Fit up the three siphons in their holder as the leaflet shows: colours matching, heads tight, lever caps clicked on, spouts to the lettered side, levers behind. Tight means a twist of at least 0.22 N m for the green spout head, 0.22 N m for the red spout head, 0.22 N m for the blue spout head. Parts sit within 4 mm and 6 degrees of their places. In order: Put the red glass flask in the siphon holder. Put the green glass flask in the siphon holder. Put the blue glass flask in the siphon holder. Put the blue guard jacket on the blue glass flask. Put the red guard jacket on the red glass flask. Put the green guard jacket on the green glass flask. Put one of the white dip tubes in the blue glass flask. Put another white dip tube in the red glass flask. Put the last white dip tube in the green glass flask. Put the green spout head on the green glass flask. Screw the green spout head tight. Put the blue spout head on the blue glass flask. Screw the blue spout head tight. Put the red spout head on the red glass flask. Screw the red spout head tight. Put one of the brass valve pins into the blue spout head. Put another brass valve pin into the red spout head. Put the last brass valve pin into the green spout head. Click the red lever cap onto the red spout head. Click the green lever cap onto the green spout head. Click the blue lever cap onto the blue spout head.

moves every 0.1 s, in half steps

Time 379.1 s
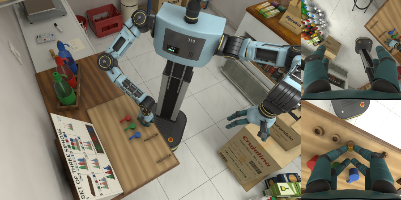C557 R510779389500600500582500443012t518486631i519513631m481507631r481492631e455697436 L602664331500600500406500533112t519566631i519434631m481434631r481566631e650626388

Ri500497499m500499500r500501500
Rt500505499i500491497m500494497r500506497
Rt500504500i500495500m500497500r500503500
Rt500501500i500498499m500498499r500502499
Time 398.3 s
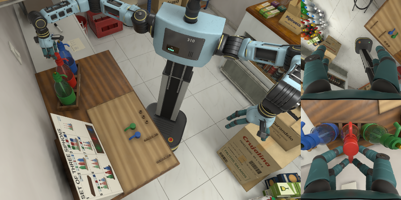C557 R373709455498600497519498402029t518478630i519523631m481511631r481489631e435653502 L601663331500600500406500533112t519566631i519434631m481434631r481566631e650626388

hold
hold
hold
R502504502
R502510502
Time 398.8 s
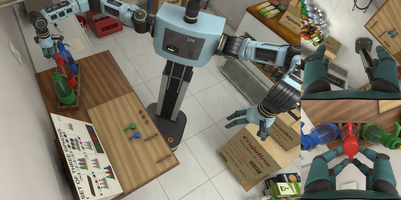C557 R373710454498600497519498402029t518478630i519523631m481511631r481489631e435653502 L601663331500600500406500533112t519566631i519434631m481434631r481566631e650626388

R502514502
R502514502
R502514502t501520493i499466483m499469481r499530482
R502512502t501523491i499462479m499466477r499534478
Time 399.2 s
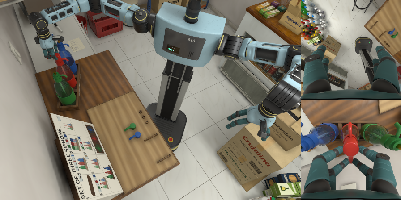C557 R373711455498600497519497402029t518478630i519523630m481510631r481489631e435653502 L602664331500600500406500533112t519566631i519434631m481434631r481566631e650626388

R500500502t501526489i499459475m499463473r499537474
R500492502t500527488i499458474m499462471r499538473
R500490502i499458473m499462471r499538472
R502490502i499458473m499462471r499538472
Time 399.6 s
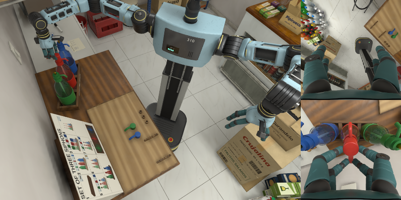C557 R372710455498600497519498402028t518478630i519522630m481510631r481489630e435653502 L601664331500600500406500533112t519566631i519434631m481434631r481566631e649626388

hold
hold
hold
R504492501t500514495i499476490m499478488r499521489
